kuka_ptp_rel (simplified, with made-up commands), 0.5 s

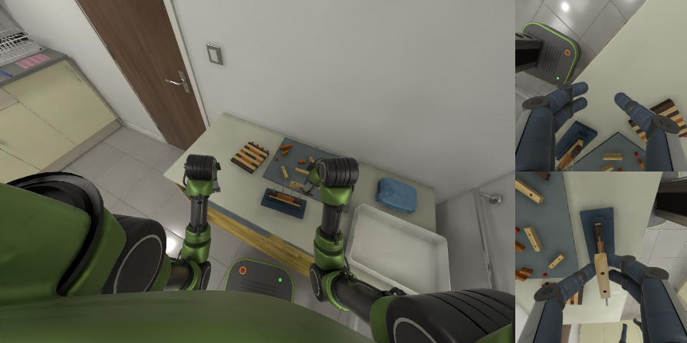R joints -17 6 139 -8 -105 -155, 444 -101 215, 0 20 -98, -99 16 3, 12, tips 0 -14 145, 12 15 147, -12 15 146. L joints 4 -7 140 -12 -94 -166, 414 268 156, 0 0 -100, 92 39 0, 35, tips 0 27 146, 12 -25 147, -12 -26 147. Torso joints 678. Base. Camera 101 15 801, 53 11 -84, 21 -98 0

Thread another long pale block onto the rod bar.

R: PTP_REL {A1 -0.03, A2 -0.84, A3 -0.20, A4 0.02, A5 1.03, A6 0.17}
R: GRIP(0.0)
L: GRIP(35.4)
